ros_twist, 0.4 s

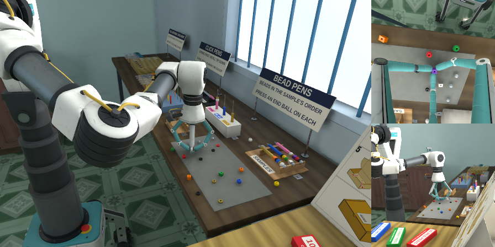R 515 -160 -11, 0 0 -100, 26 97 0, 10, tips 0 -8 167, 12 7 167, -10 6 167. Base. Camera 332 -883 506, 19 87 -46, 98 -22 0

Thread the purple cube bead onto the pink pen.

twist: {linear: {x: 0.074, y: 0.105, z: 0.088}, angular: {x: 0.01, y: 0.00, z: 0.56}}
gripper: {position: 0.000}
thumb: {thumb_x: 0.000, thumb_y: 0.000, thumb_z: 0.000}
index: {index_x: 0.000, index_y: 0.000, index_z: 0.000}
middle: {middle_x: 0.000, middle_y: 0.000, middle_z: 0.000}
cmd_vel: {linear: {x: 0.000, y: 0.000}, angular: {z: 0.000}}
